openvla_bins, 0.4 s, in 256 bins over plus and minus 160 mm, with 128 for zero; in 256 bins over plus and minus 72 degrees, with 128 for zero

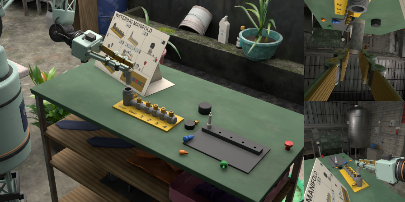R -110 -148 1756, 85 46 -27, 49 -50 71, 25. Base. Camera 976, 1 -86 -52

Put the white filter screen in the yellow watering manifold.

124 131 132 122 127 127 0 128 128 128
